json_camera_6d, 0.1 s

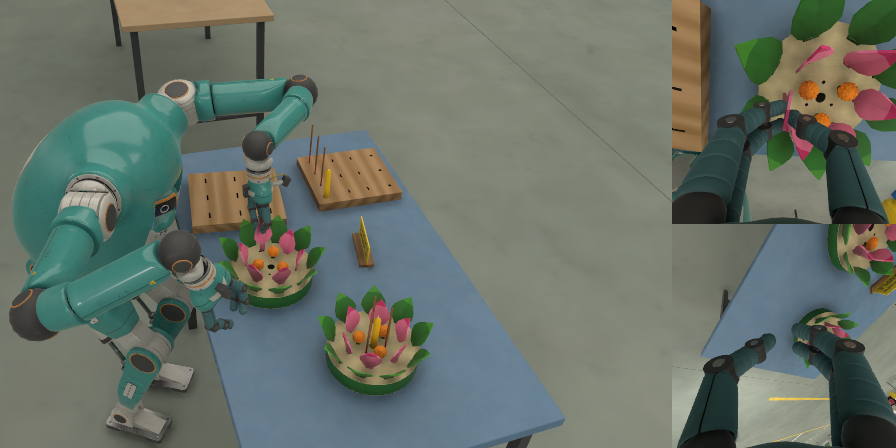R -202 177 1335, 26 56 79, 44 -79 42, 17, tips 0 -18 146, 12 16 146, -12 17 146. L -190 5 1743, -2 81 59, 45 54 -72, 0, tips 0 10 145, 12 -4 145, -12 -3 146. Base. Camera 2024, 8 -76 -65
{"right": {"position": [-0.202, 0.177, 1.335], "rotation": [-0.858, -0.239, 0.455, 0.443, -0.793, 0.417], "gripper": 0.017, "thumb": [0.000, -0.018, 0.146], "index": [0.012, 0.016, 0.146], "middle": [-0.012, 0.017, 0.146]}, "left": {"position": [-0.190, 0.005, 1.743], "rotation": [0.895, -0.246, 0.373, 0.446, 0.537, -0.716], "gripper": 0.000, "thumb": [0.000, 0.010, 0.145], "index": [0.012, -0.004, 0.145], "middle": [-0.012, -0.003, 0.146]}, "base": [0.000, 0.000, 0.000]}

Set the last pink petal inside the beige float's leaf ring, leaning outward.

{"right": {"position": [-0.202, 0.177, 1.335], "rotation": [-0.858, -0.240, 0.455, 0.443, -0.793, 0.418], "gripper": 0.017, "thumb": [0.000, -0.017, 0.146], "index": [0.012, 0.016, 0.146], "middle": [-0.012, 0.017, 0.146]}, "left": {"position": [-0.192, 0.012, 1.749], "rotation": [0.895, -0.246, 0.373, 0.446, 0.537, -0.716], "gripper": 0.000, "thumb": [0.000, 0.002, 0.141], "index": [0.012, 0.001, 0.143], "middle": [-0.012, 0.005, 0.142]}, "base": [0.000, 0.000, 0.000]}
